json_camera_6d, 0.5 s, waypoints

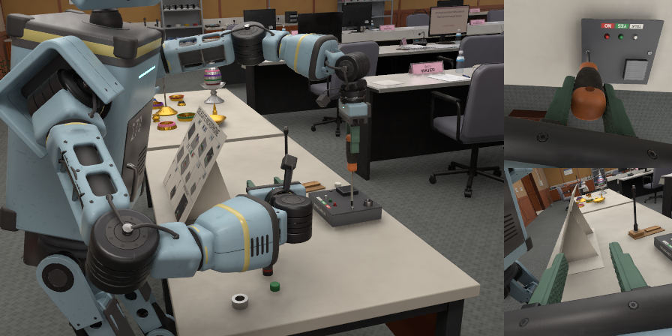R 26 35 1080, -23 -26 94, 97 -11 20, 50. L 267 -58 1317, 6 95 32, -7 -31 95, 32. Base. Camera 608, -4 -94 -33
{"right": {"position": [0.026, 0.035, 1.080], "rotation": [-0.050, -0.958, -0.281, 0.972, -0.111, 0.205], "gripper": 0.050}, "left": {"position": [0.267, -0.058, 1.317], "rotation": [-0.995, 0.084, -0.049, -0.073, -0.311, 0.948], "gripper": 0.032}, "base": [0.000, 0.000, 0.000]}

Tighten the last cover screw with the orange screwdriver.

{"right": {"position": [0.026, 0.035, 1.080], "rotation": [-0.051, -0.958, -0.281, 0.973, -0.112, 0.204], "gripper": 0.050}, "left": {"position": [0.269, -0.058, 1.315], "rotation": [-0.312, 0.338, -0.888, -0.948, -0.054, 0.313], "gripper": 0.001}, "base": [0.000, 0.000, 0.000]}
